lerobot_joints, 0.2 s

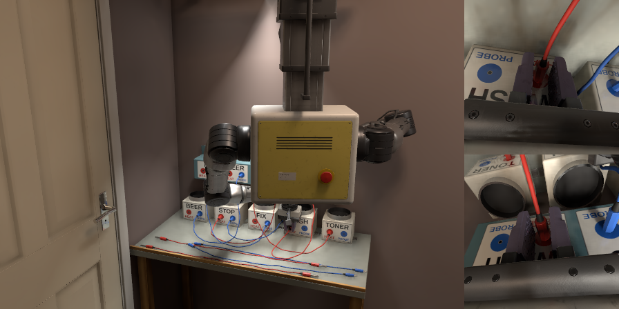R joints 92 34 -109 113 -101 73 -81, 466 -122 263, 8 -2 -100, 30 95 0, 21. L joints 45 13 -81 86 36 -78 55, 466 -17 55, 20 -6 -98, 30 95 0, 21. Torso joints 537. Base. Camera -1231 137 838, 96 6 -26, 6 -100 -1
{"right_j1.pos": 91.7, "right_j2.pos": 33.8, "right_j3.pos": -109.1, "right_j4.pos": 113.1, "right_j5.pos": -100.9, "right_j6.pos": 73.3, "right_j7.pos": -81.3, "right_grip.pos": 22, "left_j1.pos": 44.9, "left_j2.pos": 13.3, "left_j3.pos": -80.6, "left_j4.pos": 86.1, "left_j5.pos": 36.5, "left_j6.pos": -77.8, "left_j7.pos": 55.1, "left_grip.pos": 22, "t1.pos": 537.4, "forward.pos": 0.0, "left.pos": 0.0, "turn_left.pos": 0.0}

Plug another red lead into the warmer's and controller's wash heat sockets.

{"right_j1.pos": 92.1, "right_j2.pos": 33.8, "right_j3.pos": -108.8, "right_j4.pos": 114.2, "right_j5.pos": -100.7, "right_j6.pos": 73.8, "right_j7.pos": -80.4, "right_grip.pos": 22, "left_j1.pos": 44.9, "left_j2.pos": 14.0, "left_j3.pos": -80.5, "left_j4.pos": 88.1, "left_j5.pos": 36.5, "left_j6.pos": -78.9, "left_j7.pos": 55.9, "left_grip.pos": 22, "t1.pos": 537.4, "forward.pos": 0.0, "left.pos": 0.0, "turn_left.pos": 0.0}
